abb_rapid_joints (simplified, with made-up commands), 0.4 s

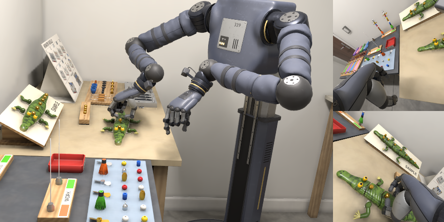R joints 48 45 -84 120 14 -97 109, 451 -205 45, 4 -3 -100, 83 -56 5, 10, tips 17 29 106, 18 65 108, 7 43 74, -10 41 65, -22 40 58. L joints 57 40 -87 130 22 -90 88, 420 100 103, 0 0 -100, -100 0 0, 34, tips 15 -13 124, 15 -80 125, 6 -43 74, -10 -41 66, -21 -39 60. Torso joints 795. Base. Camera 1177 1020 527, -58 -76 -29, -81 59 9
T_ROB_R: MoveAbsJ [47.9,45.2,-84.3,119.7,14.5,-97.5,109.0], v10, fine, tool0;
T_ROB_R: g_MoveTo 10.1;
T_ROB_R: Set_thumb [17.1,29.2,105.9];
T_ROB_R: Set_index [17.5,65.5,107.8];
T_ROB_R: Set_middle [6.6,43.1,73.6];
T_ROB_R: Set_ring [-9.8,40.5,65.2];
T_ROB_R: Set_little [-21.6,39.7,58.2];
T_ROB_L: MoveAbsJ [56.7,40.5,-87.3,130.1,21.5,-90.5,88.0], v10, fine, tool0;
T_ROB_L: g_MoveTo 34.0;
T_ROB_L: Set_thumb [15.3,-12.7,124.1];
T_ROB_L: Set_index [15.1,-80.2,125.5];
T_ROB_L: Set_middle [6.3,-43.2,73.9];
T_ROB_L: Set_ring [-9.8,-40.6,66.2];
T_ROB_L: Set_little [-21.1,-39.1,59.5];
Set_torso [794.7];
Set_base [0.0,0.0,0.0];

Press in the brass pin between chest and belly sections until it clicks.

T_ROB_R: MoveAbsJ [47.9,45.4,-84.2,119.9,14.6,-97.4,108.9], v10, fine, tool0;
T_ROB_R: g_MoveTo 4.7;
T_ROB_R: Set_thumb [17.1,33.2,106.9];
T_ROB_R: Set_index [17.5,61.0,107.8];
T_ROB_R: Set_middle [6.6,43.4,73.4];
T_ROB_R: Set_ring [-9.8,40.6,65.9];
T_ROB_R: Set_little [-20.8,38.8,59.7];
T_ROB_L: Set_thumb [15.0,-12.5,124.1];
T_ROB_L: Set_index [14.7,-80.4,125.4];
T_ROB_L: Set_middle [6.3,-43.7,73.4];
T_ROB_L: Set_ring [-9.9,-40.6,65.7];
T_ROB_L: Set_little [-21.5,-38.7,59.0];
